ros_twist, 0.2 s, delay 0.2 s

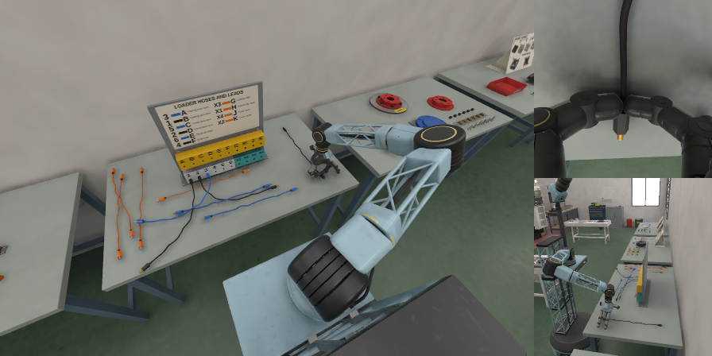R 565 -414 9, -16 -7 -98, -1 -100 7, 0, tips 0 -12 157, 30 107 169, 0 10 159, -30 102 173. Base. Camera 9 172 915, 57 -25 -78, -41 -91 0

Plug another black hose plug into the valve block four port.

twist: {linear: {x: 0.004, y: 0.001, z: 0.239}, angular: {x: -0.15, y: 0.01, z: 0.26}}
gripper: {position: 0.000}
thumb: {thumb_x: 0.000, thumb_y: -0.029, thumb_z: 0.021}
index: {index_x: 0.000, index_y: -0.032, index_z: 0.014}
middle: {middle_x: 0.000, middle_y: 0.040, middle_z: 0.042}
ring: {ring_x: 0.000, ring_y: -0.021, ring_z: 0.013}
cmd_vel: {linear: {x: 0.000, y: 0.000}, angular: {z: 0.00}}
